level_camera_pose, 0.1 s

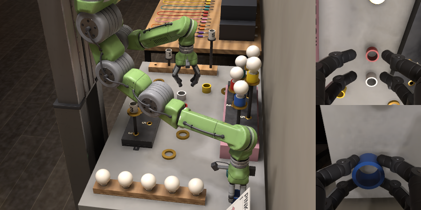R 228 1069 1020, 0 100 0, 18 0 98, 23, tips 19 -19 146, 18 20 146, -18 21 146, -18 -20 146. L 87 931 1564, 0 100 0, -100 0 1, 35, tips 19 26 147, 18 -25 146, -18 -25 146, -18 26 146. Base. Camera 1121, -2 56 83, 100 4 0
R557767505500600500518500598023t500500500i500500500m500500500r500500500 L522733641500600500400500501035t500500500i500500500m500500500r500500500 B500500500

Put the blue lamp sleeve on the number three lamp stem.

R552761512500600500518500598009t500511496i500485494m500484494r500515495 L522733641500600499400500501035i500499500m500499500
